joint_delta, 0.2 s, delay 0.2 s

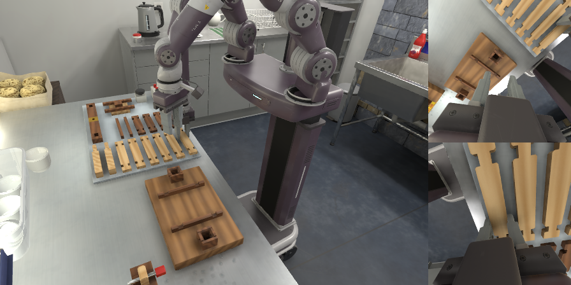R joints -5 29 61 91 12 -1 -92, 328 -168 26, 0 0 -100, 100 -9 0, 31. L joints -19 31 14 95 0 40 -45, 456 52 229, -1 0 -100, -90 -43 1, 37. Torso joints 792. Base. Camera 714 712 673, -43 -69 -58, -86 50 4

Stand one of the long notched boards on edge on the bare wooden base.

R462316607525383442605471 L500502502500500496500500 B500500500
